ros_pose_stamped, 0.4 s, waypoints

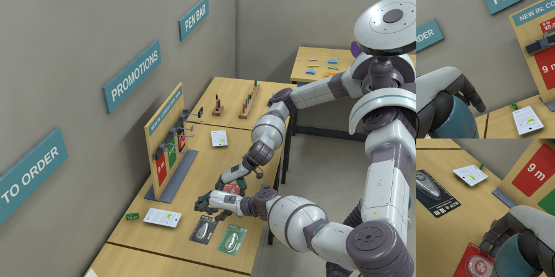R 552 114 26, 0 -1 -100, 98 18 0, 48, tips 21 24 153, 34 92 154, 9 92 154. L 576 374 169, 54 -12 -83, -84 -15 -52, 43, tips 21 -14 153, 21 -101 155, 9 -54 93. Base. Camera 247 1332 1183, 26 -79 -56, -96 -29 -4
right_pose: {position: {x: 0.5523, y: 0.1141, z: 0.0262}, orientation: {x: 0.641, y: 0.767, z: -0.004, w: 0.004}}
right_gripper: {position: 0.0482}
right_thumb: {thumb_x: 0.0213, thumb_y: 0.0237, thumb_z: 0.1534}
right_index: {index_x: 0.0335, index_y: 0.0922, index_z: 0.1545}
right_middle: {middle_x: 0.0089, middle_y: 0.0923, middle_z: 0.1543}
left_pose: {position: {x: 0.5764, y: 0.3742, z: 0.1691}, orientation: {x: -0.714, y: 0.638, z: -0.251, w: 0.143}}
left_gripper: {position: 0.0433}
left_thumb: {thumb_x: 0.0211, thumb_y: -0.0142, thumb_z: 0.1534}
left_index: {index_x: 0.0215, index_y: -0.1014, index_z: 0.1550}
left_middle: {middle_x: 0.0087, middle_y: -0.0544, middle_z: 0.0930}
base: {forward: 0.0000, left: 0.0000, turn_left: 0.000}

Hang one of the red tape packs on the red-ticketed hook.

right_pose: {position: {x: 0.5526, y: 0.1140, z: 0.0197}, orientation: {x: 0.641, y: 0.767, z: -0.003, w: 0.005}}
right_gripper: {position: 0.0339}
right_thumb: {thumb_x: 0.0213, thumb_y: 0.0305, thumb_z: 0.1535}
right_index: {index_x: 0.0335, index_y: 0.0837, index_z: 0.1545}
right_middle: {middle_x: 0.0089, middle_y: 0.0838, middle_z: 0.1543}
left_pose: {position: {x: 0.5762, y: 0.3742, z: 0.1693}, orientation: {x: -0.714, y: 0.638, z: -0.251, w: 0.143}}
left_gripper: {position: 0.0437}
left_thumb: {thumb_x: 0.0212, thumb_y: -0.0139, thumb_z: 0.1534}
left_index: {index_x: 0.0215, index_y: -0.1016, index_z: 0.1550}
left_middle: {middle_x: 0.0080, middle_y: -0.0544, middle_z: 0.0926}
